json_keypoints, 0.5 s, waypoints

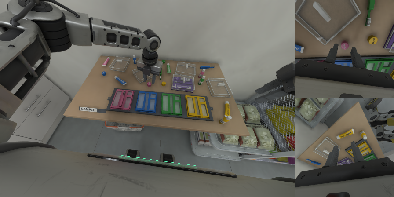R 366 -377 137, 7 16 -98, -91 42 0, 36. L 492 45 31, -1 0 -100, -26 -97 0, 37. Base. Head 7 56. Camera 110 8 429, 55 7 -83, 12 -99 0
{"right": {"points": [357.4, -396.3, 255.3, 391.7, -389.0, 137.2, 340.7, -365.2, 137.2]}, "left": {"points": [492.6, 44.4, 150.8, 484.4, 17.0, 30.7, 499.3, 72.3, 30.8]}, "base": [0.0, 0.0, 0.000], "head": [0.119, 0.985]}

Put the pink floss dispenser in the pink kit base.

{"right": {"points": [357.8, -396.4, 255.1, 392.1, -389.0, 137.0, 341.1, -365.3, 137.0]}, "left": {"points": [492.4, 44.7, 130.5, 484.2, 17.4, 10.4, 499.7, 72.6, 10.5]}, "base": [-0.2, 0.0, 0.000]}
